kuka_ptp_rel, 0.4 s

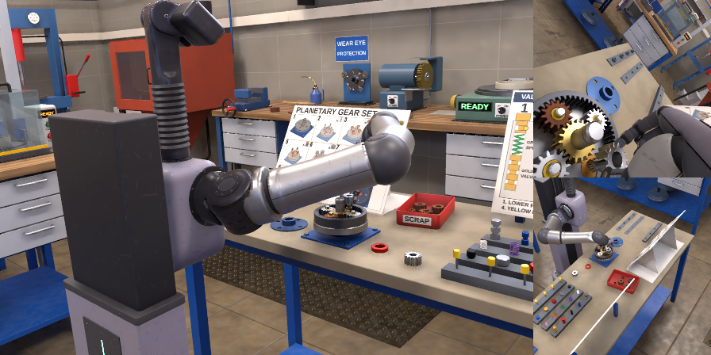R joints 125 61 62 101 -43 -70 -60, 449 -148 892, 1 0 -100, 0 100 0, 15, tips 13 19 104, 12 57 105, 6 38 53, -8 36 47. Torso joints 607. Base. Camera -599 -863 1268, 71 66 -24, 67 -74 -6

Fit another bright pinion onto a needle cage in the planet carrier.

PTP_REL {A1 -0.84, A2 0.49, A3 -0.83, A4 1.08, A5 -1.00, A6 1.85, A7 -0.65}
GRIP(0.7)
